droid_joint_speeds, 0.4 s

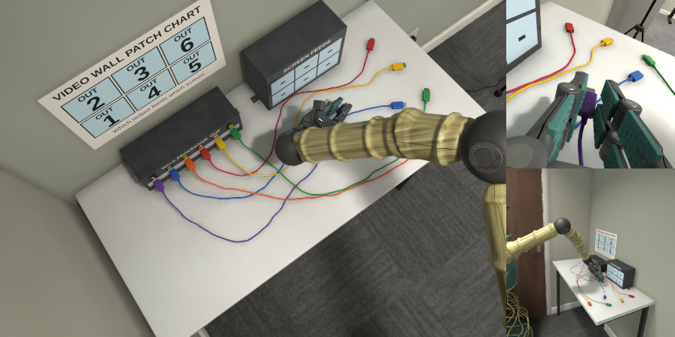R joints 124 17 24 95 79 82 141, 846 -369 77, 23 -84 -49, -97 -26 0, 19. Torso joints 527. Base. Camera 478 51 1185, 31 -11 -94, -54 -84 -8

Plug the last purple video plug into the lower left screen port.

[0.13, 0.05, -0.05, 0.28, -0.53, -0.37, -0.10, 1.00, 0.000, 0.000, 0.000, 0.000]
